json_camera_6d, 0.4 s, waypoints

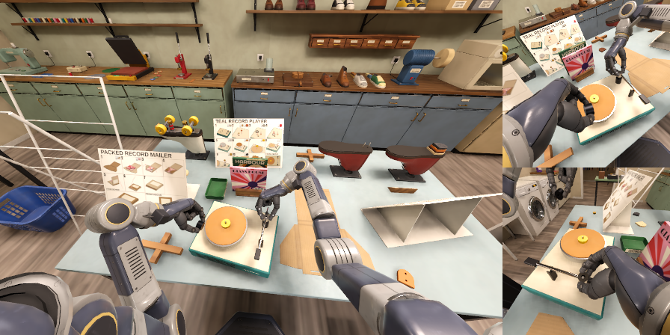R 60 195 673, -15 98 16, -97 -17 18, 16, tips 15 30 125, 24 61 126, 6 61 125, -10 43 56, -22 42 51. L -166 182 533, 40 75 52, -31 65 -70, 9, tips 15 -31 124, 15 -65 125, 7 -45 63, -10 -43 55, -22 -42 50. Base. Camera 737, 0 -73 -69
{"right": {"position": [0.060, 0.195, 0.673], "rotation": [-0.199, 0.127, -0.972, -0.969, -0.173, 0.176], "gripper": 0.016, "thumb": [0.015, 0.030, 0.125], "index": [0.024, 0.061, 0.126], "middle": [0.006, 0.061, 0.125], "ring": [-0.010, 0.043, 0.056], "little": [-0.022, 0.042, 0.051]}, "left": {"position": [-0.166, 0.182, 0.533], "rotation": [0.861, -0.117, -0.494, -0.311, 0.648, -0.695], "gripper": 0.009, "thumb": [0.015, -0.031, 0.124], "index": [0.015, -0.065, 0.125], "middle": [0.007, -0.045, 0.063], "ring": [-0.010, -0.043, 0.055], "little": [-0.022, -0.042, 0.050]}, "base": [0.000, 0.000, 0.000]}

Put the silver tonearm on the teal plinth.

{"right": {"position": [0.060, 0.201, 0.679], "rotation": [-0.198, 0.127, -0.972, -0.969, -0.172, 0.176], "gripper": 0.001, "thumb": [0.020, 0.053, 0.117], "index": [0.021, 0.046, 0.120], "middle": [0.006, 0.053, 0.121], "ring": [-0.010, 0.043, 0.056], "little": [-0.022, 0.042, 0.051]}, "left": {"position": [-0.166, 0.182, 0.533], "rotation": [0.861, -0.117, -0.494, -0.311, 0.648, -0.695], "gripper": 0.000, "thumb": [0.016, -0.049, 0.118], "index": [0.018, -0.047, 0.118], "middle": [0.007, -0.044, 0.064], "ring": [-0.010, -0.043, 0.056], "little": [-0.021, -0.041, 0.051]}, "base": [0.000, 0.000, 0.000]}
